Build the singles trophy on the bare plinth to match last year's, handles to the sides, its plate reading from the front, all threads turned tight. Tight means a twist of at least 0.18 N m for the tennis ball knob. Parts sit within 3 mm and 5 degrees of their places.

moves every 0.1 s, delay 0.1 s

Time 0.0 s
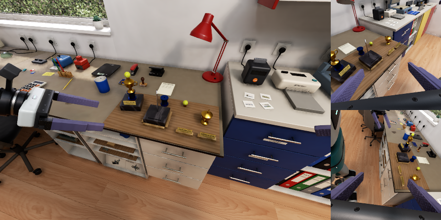C544 R570560279435564542543485589128e626575204 L445582330576556533547489412128e366563240

hold
B500500494
B500500480
L501500500 B500500463
R501500499 B500500448
B500500441
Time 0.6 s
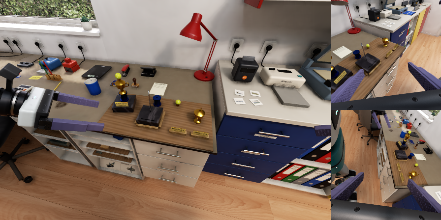C544 R570560278436564542543485589128e626575204 L445582330576556533547489412128e366563240

L501500500 B500500441
B500500449
B500500463
L499500500 B500500482
B505500490
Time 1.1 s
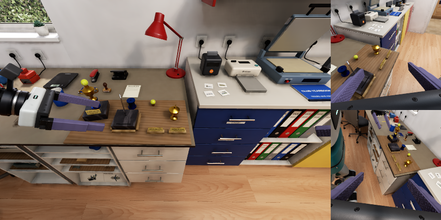C544 R570560278435564542543485589128e626575204 L445582330576556533547489412128e366563241

R499500501 L498500500 B516500480
R500501502 L500501501 B530499462
B540498447
L502500502 B544498441
B543498443
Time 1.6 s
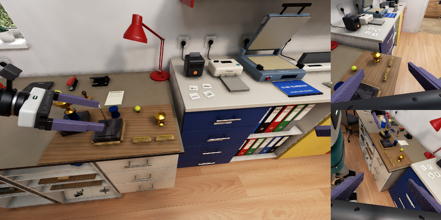C544 R570560278436564542543485589128e626575204 L446582330576556533547489412128e366563240

B536498452
B525499467
B511500485
R499499498 L498499498
hold
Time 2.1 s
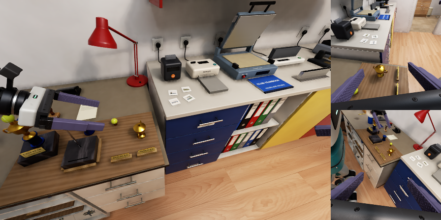C544 R570560278435564542543485589128e626575204 L445582330576556533547489412128e366563240

hold
hold
hold
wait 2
L502501499499500500500
L504503497497499499500e501502501
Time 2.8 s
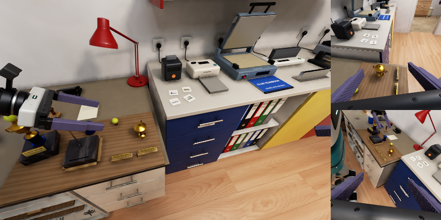C544 R570560278435564542543485589128e626575204 L445582330576556533547489412128e366563241

L507505496494499499500e502505504
L511507494492499499500e503506507
L515508492490498499500e504507508
L518510490487497499500e505509510
L521511488485497499500e506509513
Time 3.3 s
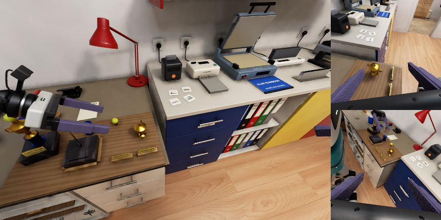C544 R570560278435564542543485589128e626575204 L451586327576559527549475416128e368567244

L524512486484497500500e507509516
L526512484483497501500e508508519
L528512483483496502500
L529512482483495504500
L528512480482495506500e512504526
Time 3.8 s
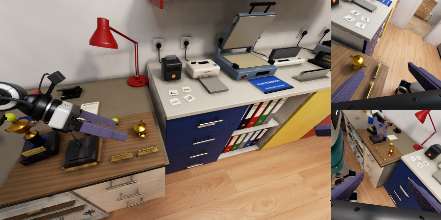C544 R570560278436564542543485589128e626575204 L465592318573567512555452432128e373571255

L526512480483494509500e512500528
L524512480485492511500e513497530
L521512480486491512500e515495531
L517511482488490514500e515491532
L512511485492489515500e515486531
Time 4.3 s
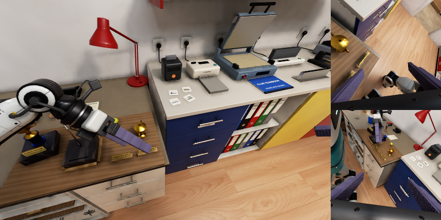C544 R570560278436564542543485589128e626575204 L479599307558582500573448456128e381569272

L507511488495487516500e515483530
L502509490497486516500e516482528
L497508494500485516500e516478526
L493507498502484516500e515473525
L489505502505483514500e515473521
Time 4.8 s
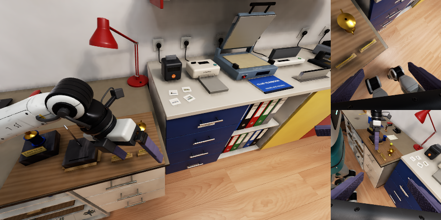C544 R570560278436564542543485589128e626575204 L480605302530595507594472481128e389558287

L487503505507484513500e513474518
L485501507508485511500e514473515
L485498509509485510500e511475513
L485497509510486508500e510476510
L486496509509488507500e508480508
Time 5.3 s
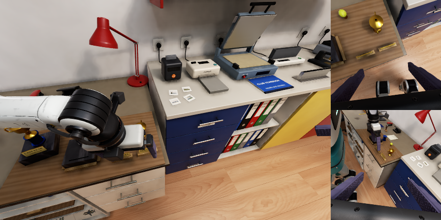C544 R570560278436564542543485589128e626575204 L473605306503596526599494509128e396544295

L487496508508491505500e508483506
L489496507507492504500e505485504
L492496505506494503500e504487503
Re500500500 L495497504504497502500e504492502
L497499502e501497500
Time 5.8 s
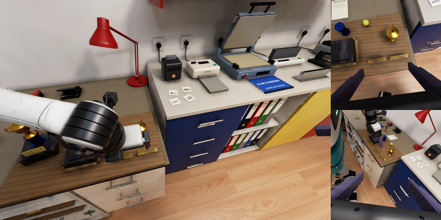C544 R570559278436564542543485589128e627574204 L467602309491592539597499524128e399535297

L499500500500499500500
hold
hold
hold
L508511508500500500464
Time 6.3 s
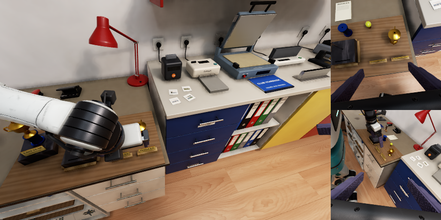C544 R570559278435564542543485589128e627574205 L466602310490591539597500525128e399535297

L518522516
L524529520
L526532521
L523535522
L518535521499501499500
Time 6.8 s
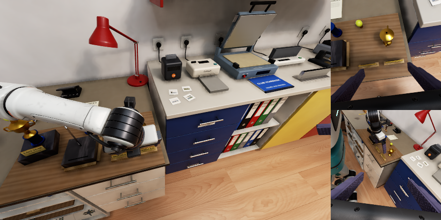C544 R570559278436564542543485589128e627574205 L477615319490592539597500525103e411544303

L510531517e509513502
L502526513
L499522509501500499500
L498518507
L499510504
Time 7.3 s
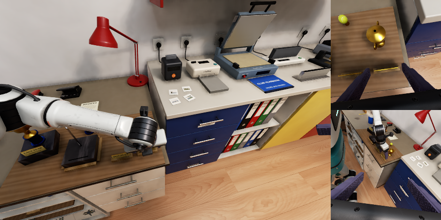C544 R570559278436564542543485589128e627574204 L480631327490592538597500525092e414551303

hold
hold
L500500500500500500460
L500500501500500500460
L500500500500500500460
L500499500500500500460
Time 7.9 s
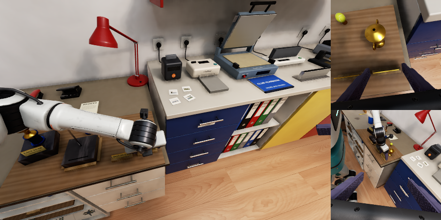C544 R570559278435564542543485589128e627574204 L480632327490592538597500525075e414551303

L500500500500500500490
L500500500500500500490
L500500500500500500490
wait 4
L500489500
L499479500
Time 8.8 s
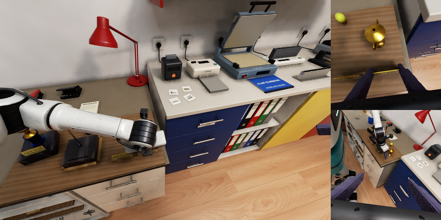C544 R570559278435564542543485589128e627574204 L480630327490592538597500525071e413551303

L491473498
L481471496
L467474493e467481486
L456480491e458483478
L450486490e451489469
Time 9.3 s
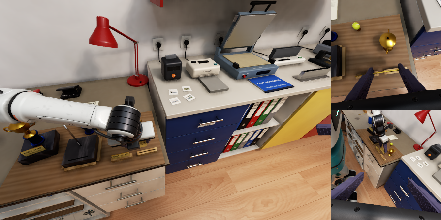C544 R570559278435564542543485589128e627574205 L466616325491592539597499524071e398541296

L448489489e451492463
L448491489e453494457
L448494489e457497450
L447496490e461498445
L447499489
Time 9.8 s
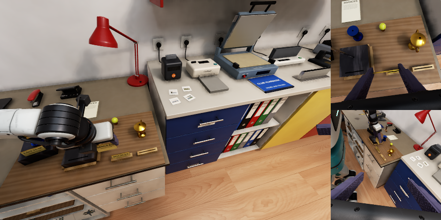C544 R570559278435564542543485589128e627574204 L438612319491592538597499524071e373539270

L448501489
L449504490
L458510492
L470514494
L485513497
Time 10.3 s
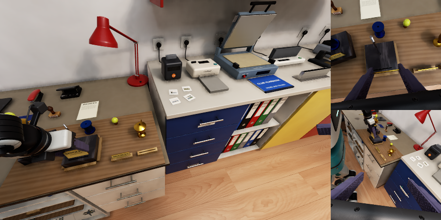C544 R570559278435564542543485589128e627574205 L414616314491592538597500525071e363541242

L496511498
L500506500
hold
L500500500
hold
L500500500
L499502503
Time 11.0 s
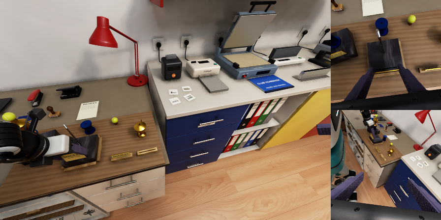C544 R570559278435564542543485589128e627574205 L412619314490592538597500525071e362541241

L498504506
L498506506
L499507504
L499507502
L500506500
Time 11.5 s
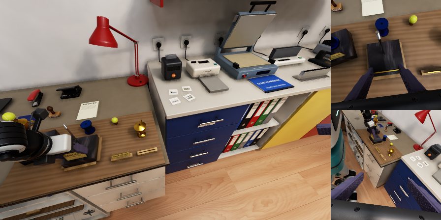C544 R570559278435564542543485589128e627574205 L412622316490592538597500525071e363541243

hold
hold
L500500500
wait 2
L500503500
L500506500
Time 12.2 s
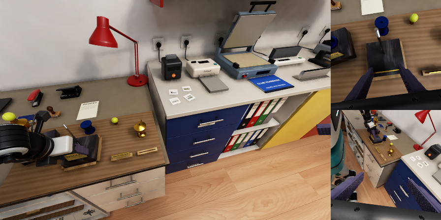C544 R570559278435564542543485589128e627574205 L412624316490592538597500525071e363542244

L500505500
L500503500500500500516
L500502500
hold
hold
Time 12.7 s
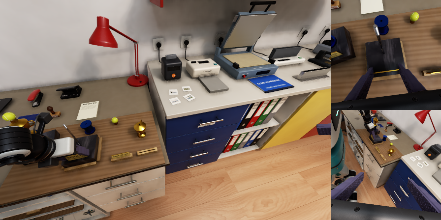C544 R570559278435564542543485589128e627574205 L412625316490592538597500525079e363542244

hold
hold
hold
hold
hold
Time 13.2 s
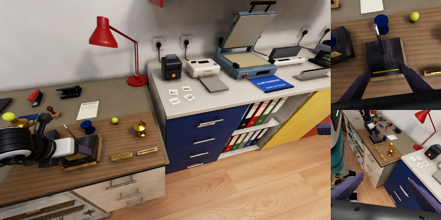C544 R570559278435564542543485589128e627574205 L412626316490592538597500525087e363542244

hold
hold
L501490496
L502479492500500500483
L502474496
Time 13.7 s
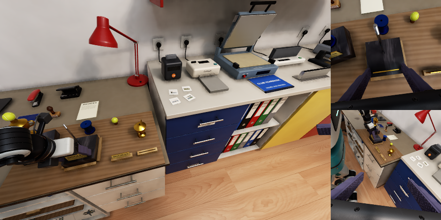C544 R570559278435564542543485589128e627574204 L412623315490592538597500525087e363541242

L500473506499499500500
L496475522
L493477536498499500500
L491482543498499499500
Re500500499 L490489546498500499500e508492532
